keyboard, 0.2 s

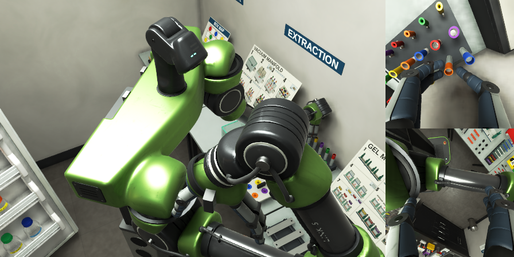R 6 512 285, 0 100 0, 95 0 -30, 126, tips 0 -75 146, 12 74 147, -12 74 147. L 514 1245 1166, 0 100 -1, 21 1 98, 22, tips 0 21 145, 12 -19 147, -12 -19 146. Base. Camera 2148, -5 71 70, 100 7 0

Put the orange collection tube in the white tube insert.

L> x9 thumb 0 -5 0 index 0 5 0 middle 0 5 0
